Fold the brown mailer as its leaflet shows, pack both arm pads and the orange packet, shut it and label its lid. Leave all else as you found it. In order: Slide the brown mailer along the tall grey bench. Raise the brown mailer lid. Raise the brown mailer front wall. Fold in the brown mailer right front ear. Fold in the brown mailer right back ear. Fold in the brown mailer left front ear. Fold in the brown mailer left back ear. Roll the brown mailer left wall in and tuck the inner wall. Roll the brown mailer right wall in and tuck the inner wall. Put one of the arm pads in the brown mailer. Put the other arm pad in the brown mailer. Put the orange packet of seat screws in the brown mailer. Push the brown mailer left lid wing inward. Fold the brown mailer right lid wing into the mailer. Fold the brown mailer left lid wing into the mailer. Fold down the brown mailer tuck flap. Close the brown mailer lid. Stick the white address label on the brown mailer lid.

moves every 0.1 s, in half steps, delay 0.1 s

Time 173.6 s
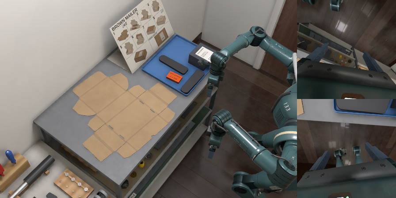C554 R589891551501600499536500593110e645846601 L576870454500600500464500407110e623816394

hold
R500494500 L500494500
R500480500e500482500 L500480500e500482500
R500466500e500464500 L500466500e500464500
R500460500e500456500 L500460500e498456499
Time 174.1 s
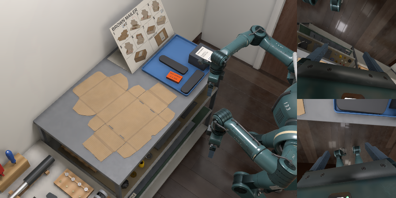C554 R589888551501600499536500593110e645845601 L576867454500600500464500407110e623815394

R500468500e500466500 L500468500e498464499
R500482500e500482500 L500482500
hold
hold
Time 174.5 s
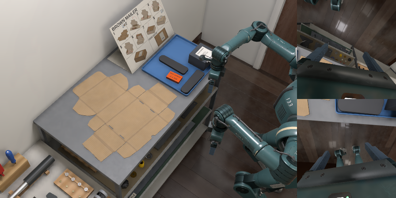C554 R589883551501600499536500593110e645837601 L576862454500600500464500407110e623807394

hold
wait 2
B501501500
B504504499
B507508498
